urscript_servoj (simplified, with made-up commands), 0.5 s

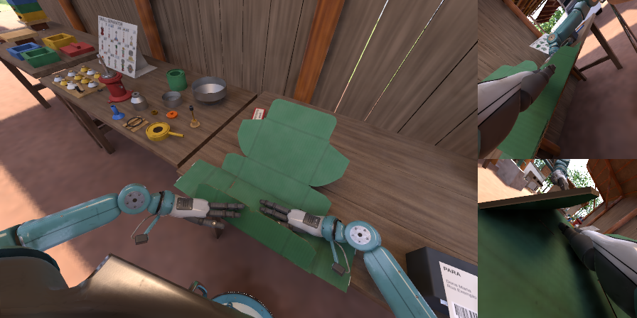R joints 19 24 -35 93 75 -51 -66, 409 -38 732, 11 36 -93, 17 91 37, 31, tips 57 103 74, 26 143 97, 4 154 102. L joints -11 54 -17 123 83 -36 -54, 322 180 786, 15 -31 -94, -40 85 -34, 32, tips 55 -104 75, 27 -143 97, 4 -158 97. Torso joints 283. Base. Head 20 50. Camera 148 26 1334, 61 22 -76, 34 -94 0
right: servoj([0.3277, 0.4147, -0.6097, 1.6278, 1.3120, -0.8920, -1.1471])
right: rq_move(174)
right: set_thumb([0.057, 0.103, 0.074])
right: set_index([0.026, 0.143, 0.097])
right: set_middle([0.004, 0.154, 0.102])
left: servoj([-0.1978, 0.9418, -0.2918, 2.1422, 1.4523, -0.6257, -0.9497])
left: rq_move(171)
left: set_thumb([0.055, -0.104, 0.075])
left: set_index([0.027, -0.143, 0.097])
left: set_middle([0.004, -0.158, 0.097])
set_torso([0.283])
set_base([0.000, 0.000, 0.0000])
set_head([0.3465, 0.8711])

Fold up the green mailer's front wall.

right: servoj([0.3436, 0.4148, -0.6376, 1.6133, 1.2366, -0.9119, -1.0911])
right: rq_move(217)
right: set_thumb([0.056, 0.104, 0.074])
right: set_index([0.027, 0.130, 0.109])
right: set_middle([0.004, 0.137, 0.117])
left: servoj([-0.1928, 0.9397, -0.2939, 2.1379, 1.4426, -0.6285, -0.9337])
left: rq_move(181)
left: set_thumb([0.054, -0.104, 0.074])
left: set_index([0.026, -0.143, 0.097])
left: set_middle([0.001, -0.153, 0.102])
set_base([0.000, 0.000, 0.0002])
